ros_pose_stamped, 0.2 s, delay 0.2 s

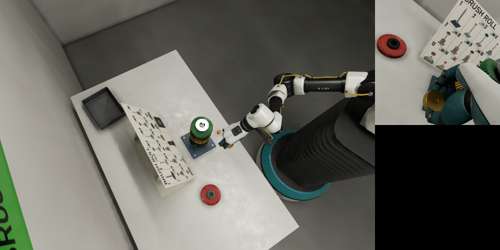R 495 -483 162, 0 0 -100, 91 -42 0, 33, tips 15 22 125, 24 69 125, 7 70 125, -11 43 56, -22 42 51. Base. Camera 864 -458 1145, -29 -22 -93, -64 76 2
pose: {position: {x: 0.4948, y: -0.4828, z: 0.1623}, orientation: {x: 0.844, y: 0.537, z: 0.001, w: 0.000}}
gripper: {position: 0.0326}
thumb: {thumb_x: 0.0152, thumb_y: 0.0220, thumb_z: 0.1245}
index: {index_x: 0.0236, index_y: 0.0690, index_z: 0.1254}
middle: {middle_x: 0.0067, middle_y: 0.0702, middle_z: 0.1254}
ring: {ring_x: -0.0105, ring_y: 0.0425, ring_z: 0.0557}
little: {little_x: -0.0221, little_y: 0.0420, little_z: 0.0507}
base: {forward: 0.0000, left: 0.0000, turn_left: 0.000}

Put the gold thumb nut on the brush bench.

pose: {position: {x: 0.4616, y: -0.4813, z: 0.0711}, orientation: {x: 0.891, y: 0.454, z: 0.000, w: -0.001}}
gripper: {position: 0.0181}
thumb: {thumb_x: 0.0160, thumb_y: 0.0377, thumb_z: 0.1207}
index: {index_x: 0.0226, index_y: 0.0615, index_z: 0.1237}
middle: {middle_x: 0.0064, middle_y: 0.0615, middle_z: 0.1228}
ring: {ring_x: -0.0103, ring_y: 0.0424, ring_z: 0.0557}
little: {little_x: -0.0217, little_y: 0.0420, little_z: 0.0505}
base: {forward: 0.0001, left: 0.0001, turn_left: 0.000}
